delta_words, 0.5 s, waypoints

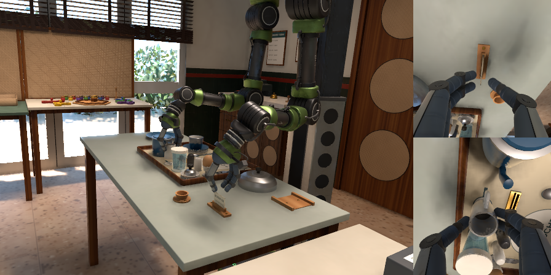R -143 365 1360, 0 100 0, 70 0 72, 40, tips 0 -28 145, 12 29 147, -12 29 147. L 60 365 926, -10 98 18, -86 0 -51, 21, tips 0 19 146, 12 -18 147, -12 -19 147. Base. Camera 448, 1 23 97, 100 -5 0

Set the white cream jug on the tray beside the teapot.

R down 8 near 1 tipaway 0 close 15t500506498i500494499m500494498 L right 0 close 1t500500500i500500500m500500500 B500500500
